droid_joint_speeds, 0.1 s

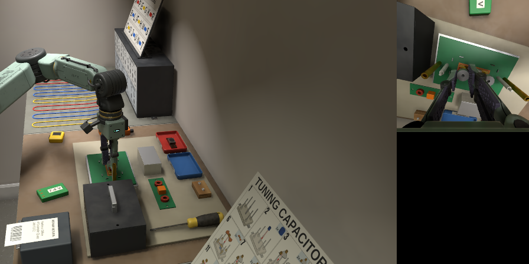R joints -64 99 77 125 -104 -95 -77, 609 6 93, 0 0 -100, -25 97 0, 23. Torso joints 617. Base. Camera 473 -1078 750, 31 84 -45, 95 -31 7

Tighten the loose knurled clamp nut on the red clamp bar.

[0.04, -0.21, -0.10, 0.02, 0.12, -0.19, 2.10, 0.89, 0.003, 0.000, 0.000, 0.00]
